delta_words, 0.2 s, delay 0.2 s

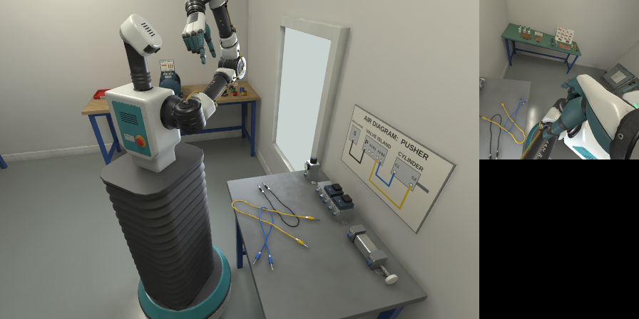R -103 175 879, 28 96 -9, -20 -3 -98, 72, tips 15 -12 123, 15 106 124, 6 44 75, -10 40 66, -22 39 60. Base. Camera 892, 0 55 83, 100 1 0

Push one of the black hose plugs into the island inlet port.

R right 16 down 4 away 2 tipnear 10 ccw 1 tipleft 5 close 1t500500500i500500500m500499501r500500500l500500500 B500500500
